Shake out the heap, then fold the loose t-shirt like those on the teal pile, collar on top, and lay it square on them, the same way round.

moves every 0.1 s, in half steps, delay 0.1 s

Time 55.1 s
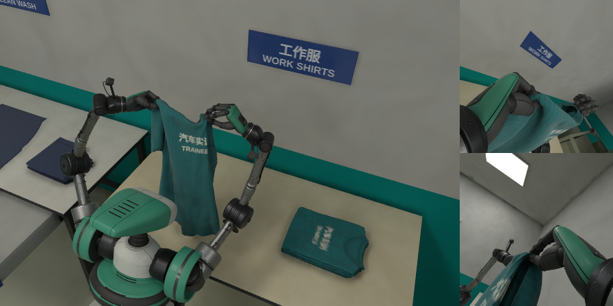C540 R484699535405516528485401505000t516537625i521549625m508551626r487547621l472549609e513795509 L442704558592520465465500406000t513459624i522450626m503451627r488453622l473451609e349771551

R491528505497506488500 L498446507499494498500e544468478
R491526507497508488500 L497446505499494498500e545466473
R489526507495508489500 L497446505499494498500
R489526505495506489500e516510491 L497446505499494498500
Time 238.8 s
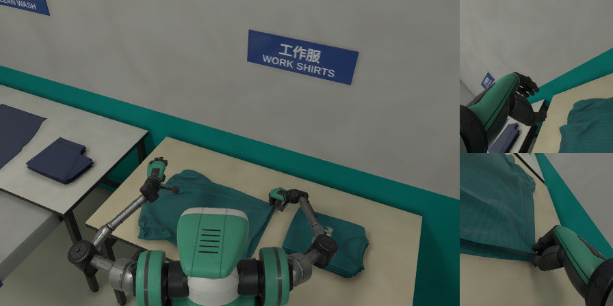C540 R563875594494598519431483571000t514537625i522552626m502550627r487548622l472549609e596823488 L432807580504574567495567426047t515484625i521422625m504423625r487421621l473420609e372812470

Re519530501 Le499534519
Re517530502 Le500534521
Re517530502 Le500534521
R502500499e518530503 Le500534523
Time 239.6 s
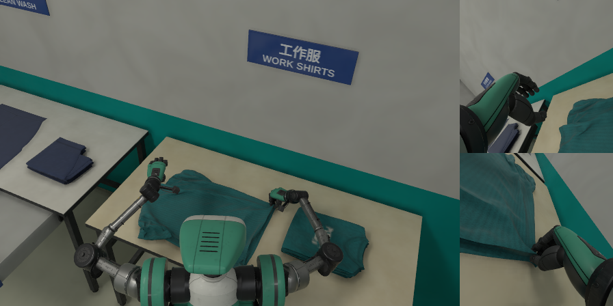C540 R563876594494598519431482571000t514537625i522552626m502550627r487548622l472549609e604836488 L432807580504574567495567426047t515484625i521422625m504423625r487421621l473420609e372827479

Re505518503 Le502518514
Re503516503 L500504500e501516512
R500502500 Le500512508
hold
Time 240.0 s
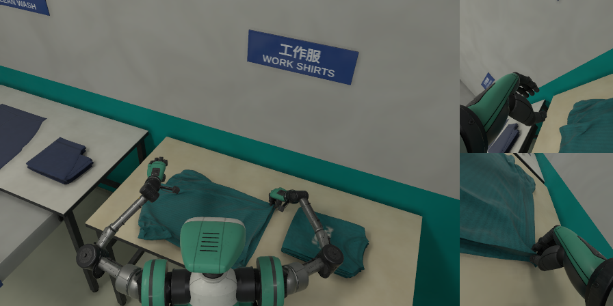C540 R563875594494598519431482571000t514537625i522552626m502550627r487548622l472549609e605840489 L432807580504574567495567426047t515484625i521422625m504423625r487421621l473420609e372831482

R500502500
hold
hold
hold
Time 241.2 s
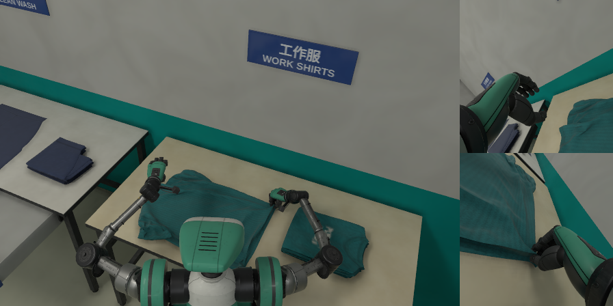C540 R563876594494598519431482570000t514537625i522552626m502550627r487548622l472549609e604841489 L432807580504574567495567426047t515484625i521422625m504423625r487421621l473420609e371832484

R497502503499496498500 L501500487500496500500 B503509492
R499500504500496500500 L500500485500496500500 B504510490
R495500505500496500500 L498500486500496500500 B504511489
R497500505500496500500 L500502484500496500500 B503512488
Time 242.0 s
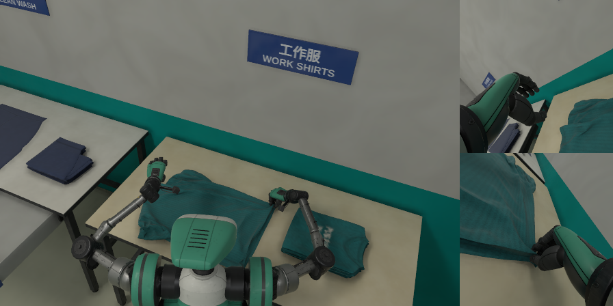C540 R563876594494598519431482570000t514537625i522552626m502550627r487548622l472549609e597842488 L432807580504574567496567426047t515484625i521422625m504423625r487421621l473420609e365831492

R495500505500494500500 L500500477498494501500 B505516485
R493498506500494500500 L498498476500494500500 B505516485
R495500505500494500500 L498500478500494500500 B505516484
R495500505500494500500 L500500477500494500500 B506516484
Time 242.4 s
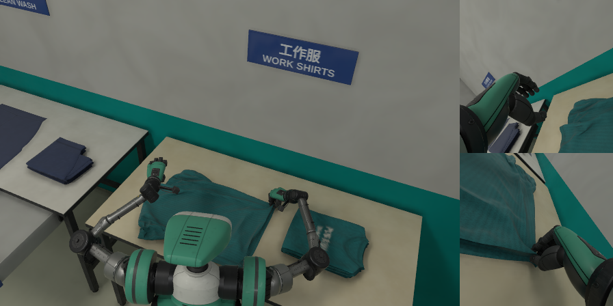C540 R562876594494598518431482570000t514537625i522552626m502550627r487548622l472549609e591843488 L432807580504574567496567426047t515484625i521422625m504423625r487421621l473420609e361831499

R496500507500494500500 L500500477500494500500 B506516484
R496500507500494500500 L500500477500494500500 B506516484
R496498507500494500500 L500500477498494501500 B505516484
R496498507500494500500 L500500477498494501500 B505516484
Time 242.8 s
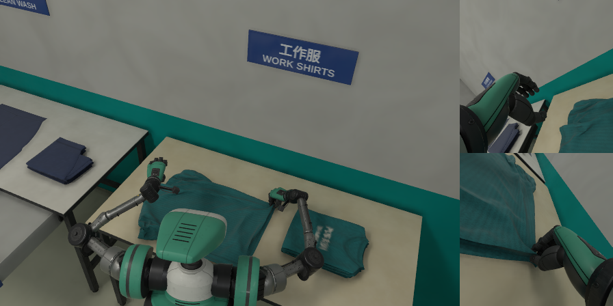C540 R563876594494598518431482570000t514537625i522552626m502550627r487548622l472549609e585843487 L432807580504574567495567426047t515484625i521422625m504423625r487421621l473420609e357831507

R495498505500494500500 L500500479500494500500 B505516485
R495500505500494500500 L500498479500494500500 B506515485
R495500505499494498500 L499500482500494500500 B505514486
R498500507500494500500 L499500482500494500500 B505514486
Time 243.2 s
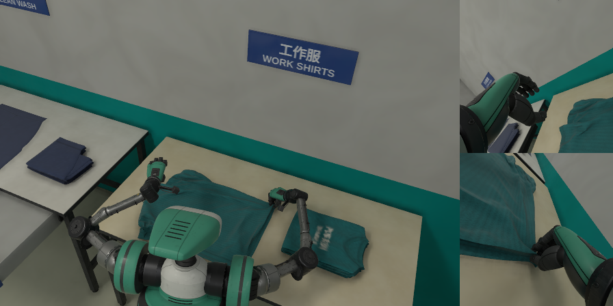C540 R562876594494598518431482570000t514537625i522552626m502550627r487548622l472549609e580843488 L432807580504574567495567426047t515484625i521422625m504423625r487421621l473420609e355830516

R497500505500494500500 L501498481500494500500 B504513487
R495498505 L499498482500494500500 B504512488
R497500503500496500500 L500500485 B503511490
R499500502500496500500 L500500485500496500500 B503510490
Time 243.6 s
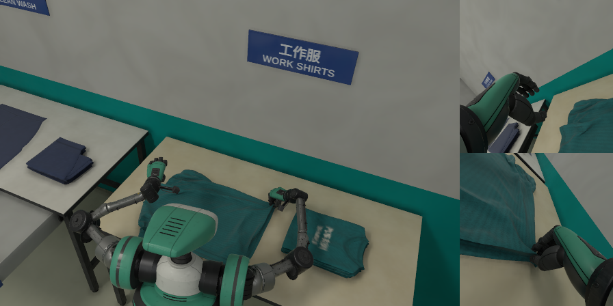C540 R562876594494598518431483570000t514537625i522552626m502550627r487548622l472549609e575843488 L432807580504574567496567426047t515484625i521422625m504423625r487421621l473420609e354830524

R497498503500496500500 L499500488 B503509491
R499500502 L501498489498498501500 B503508493
R499500502500498500500 L500498492498498501500 B502506494
L500498492500498500500 B502505495
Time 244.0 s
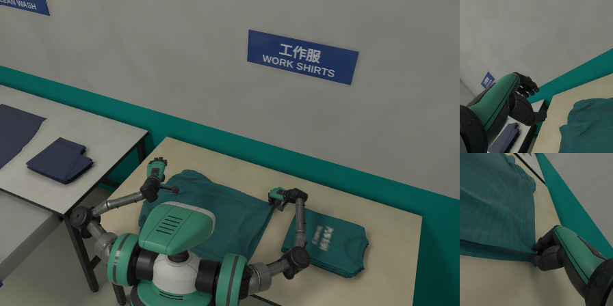C540 R562876594494598518431482570000t514537625i522552626m502550627r487548622l472549609e572843489 L431807580504575566495567425047t515484625i521422625m504423625r487421621l473420609e353829529

R500498500502498499500 B501504496
L501500496
hold
hold
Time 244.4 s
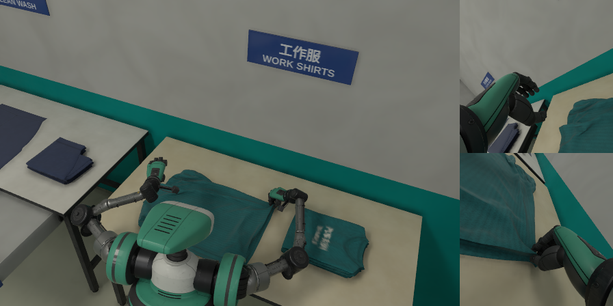C540 R562876594494598519431482570000t514537625i522552626m502550627r487548622l472549609e571843489 L432807580505574567495567426047t515484625i521422625m504423625r487421621l473420609e353829531

hold
L500500500500498500500
R500500500
hold
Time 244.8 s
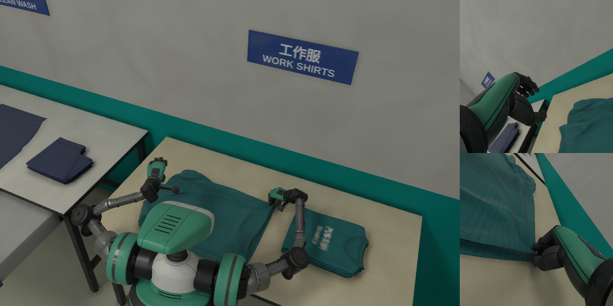C540 R562876594494598519431482570000t514537625i522552626m502550627r487548622l472549609e571843489 L432807580504574567496567426047t515484625i521422625m504423625r487421621l473420609e353829532

hold
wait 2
B501501498
R498500501500498500500 B501503496
R497500503 B502505495
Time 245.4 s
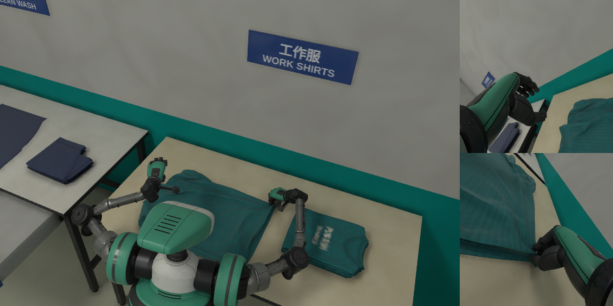C540 R563876594494598519431482570000t514537625i522552626m502550627r487548622l472549609e570843489 L432807580504574567496567426047t515484625i521422625m504423625r487421621l473420609e354829532

R495498504500496500500 B502507493
R495498505 B503509491
R495500505500496500500 B503510489
R493498506500496500500 B504511487
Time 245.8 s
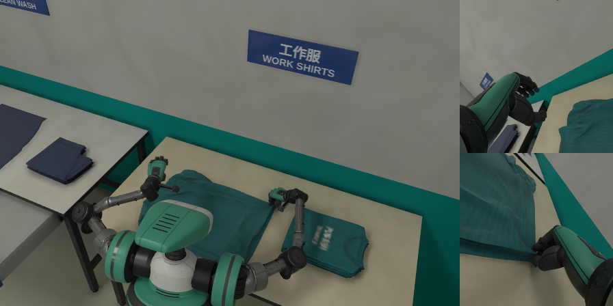C540 R562876594494598519431482570000t514537625i522552626m502550627r487548622l472549609e568843489 L432807582505574567494567426047t515484625i521422625m504423625r487421621l473420609e353829536

R493498506500494500500 B505512486
R493498506500494500500 B505514485
R494500508500494500500 B505515484
R493500506499494498500 B506515483
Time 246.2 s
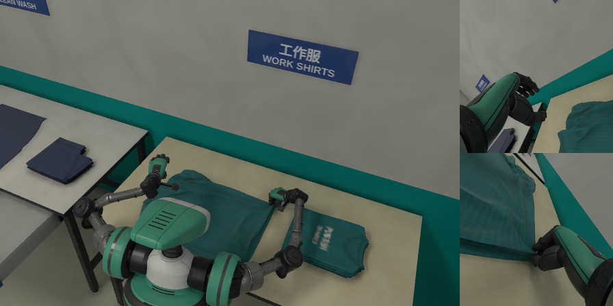C540 R563876594493598519431482570000t514537625i522552626m502550627r487548622l472549609e564843490 L433807586508574566491567426047t515484625i521422625m504423625r487421621l473420609e352829543

R491498507499494498500 B506515483
R494500508500494500500 B506516483
R493500506500492500500 B506516483
R491498507500492500500 B506515483
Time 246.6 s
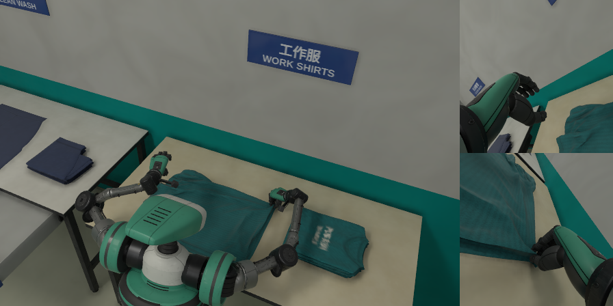C540 R563876593494598519431482570000t514537625i522552626m502550627r487548622l472549609e559842491 L435807590511574566488567427047t515484625i521422625m504423625r487421621l473420609e352829552

R492500508500494500500 B505515484
R495498505500494500500 B505514484
R493498506500494500500 B505513485
R495498505500496500500 B505512486
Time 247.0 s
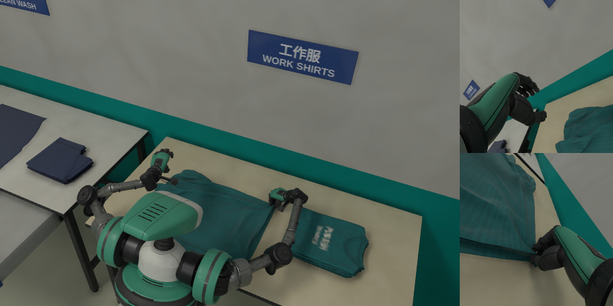C540 R563876593494598519431482570000t514537625i522552626m502550627r487548622l472549609e554841493 L436807595515574565484567427047t515484625i521422625m504423625r487421621l473420609e351829560

R495500505500496500500 B504512488
R495500504500496500500 B503510489
R495498504500496500500 B503508491
B503507492
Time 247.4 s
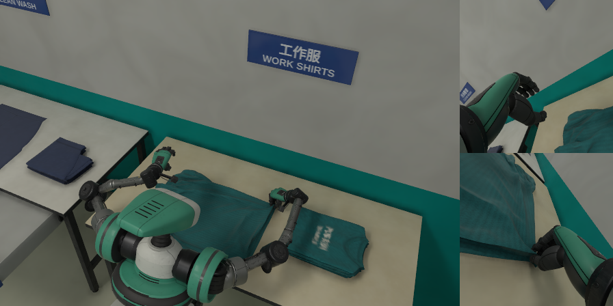C540 R563876593494598519431482570000t514537625i522552626m502550627r487548622l472549609e550841495 L438807598517575565481567428047t515484625i521422625m504423625r487421621l473420609e352829567

R501500502500498500500 B502505494
B501503496
R498498501
hold
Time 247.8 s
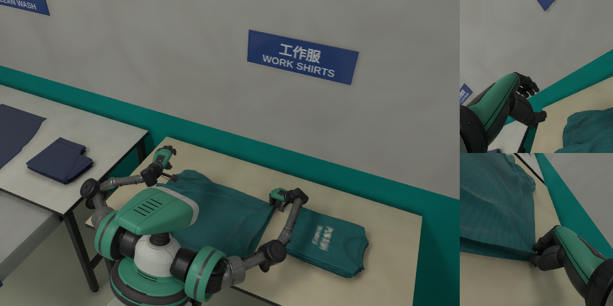C540 R563876593494598519431482570000t514537625i522552626m502550627r487548622l472549609e548840496 L439807600518575564480567428047t515484625i521422625m504423625r487421621l473420609e352829570

hold
hold
hold
L505520526492502502500t500504500i500496500m500496500r500497500l500496500
L510540553483504507500
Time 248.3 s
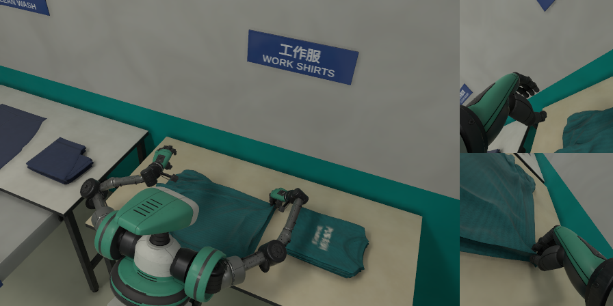C540 R563876593494598519431482571000t514537625i522552626m502550627r487548622l472549609e548840496 L439807600518574564480567428047t515484625i521422625m504423625r487421621l473420609e352829570

L512550565479506508500t500503500i500497500
L512548565481506505500
L512548565481506505500
L512548565481506505500
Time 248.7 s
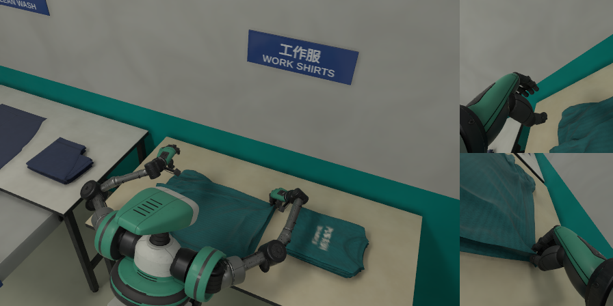C540 R563876593494598519431482571000t514537625i522552626m502550627r487548622l472549609e548840495 L441817612516583553475556421054t515488625i521419625m504419625r487419621l473416609e352833569

L514548565481506507500
L512548565481504507500
L514548565481506505500e522504511
L512550565481506505500
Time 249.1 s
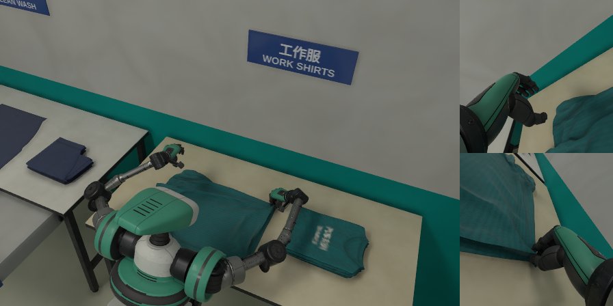C540 R563876593494598519431482571000t514537625i522552626m502550627r487548622l472549609e548840495 L444828625514591540469542415054t515488625i521419625m504419625r487419621l473416609e355836571

L512548565481506505500
L512550565481504507500
L511558557479504508500
L512568551480504510500
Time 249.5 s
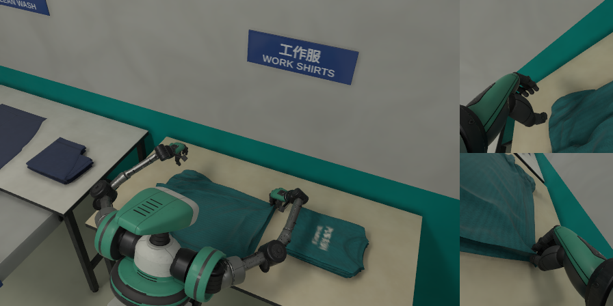C540 R563876593494598519431482571000t514537625i522552626m502550627r487548622l472549609e548840495 L446839638510596525464527411054t515488625i521419625m504419625r487419621l473416609e362837574

L513572546480506510500
L513572546479504508500
L510572545479504508500
L510566543482504509500
